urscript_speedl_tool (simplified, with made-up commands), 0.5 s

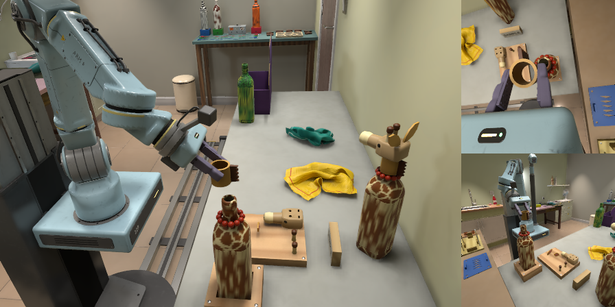R -46 329 519, 73 68 -10, -13 0 -99, 38. Camera 666, -3 49 87, 100 6 0

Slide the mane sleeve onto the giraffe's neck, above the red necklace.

speedl(in_tool([0.002, 0.016, 0.014, -0.01, 0.00, 0.01]), a=5)
rq_move(147)
